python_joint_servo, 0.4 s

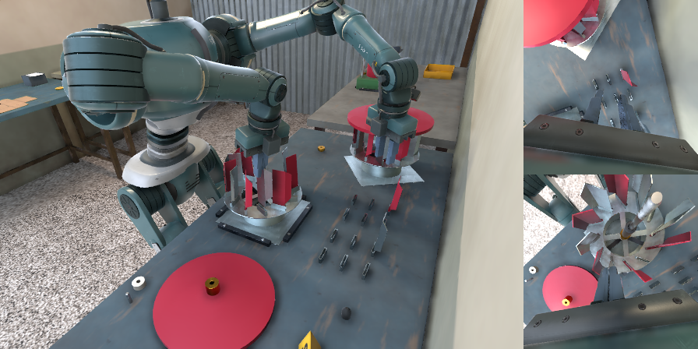R joints 108 30 -111 119 -69 69 -74, 321 -69 188, -20 7 -98, 43 90 -2, 0. L joints 107 16 -126 69 -67 75 99, 559 149 174, -2 14 -99, 82 -57 -9, 28. Torso joints 406. Base. Camera 663 -596 561, -46 72 -52, 86 51 -6
right.servo_j([1.890, 0.521, -1.945, 2.076, -1.206, 1.210, -1.287])
right.gripper.move(0.000)
left.servo_j([1.872, 0.279, -2.197, 1.208, -1.171, 1.310, 1.733])
left.gripper.move(0.028)
torso.move(0.406)
base.move(0.000, 0.000, 0.000)

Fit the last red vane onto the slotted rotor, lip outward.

right.servo_j([1.891, 0.521, -1.944, 2.076, -1.204, 1.211, -1.287])
left.servo_j([1.742, 0.179, -2.200, 0.946, -1.222, 1.344, 2.207])
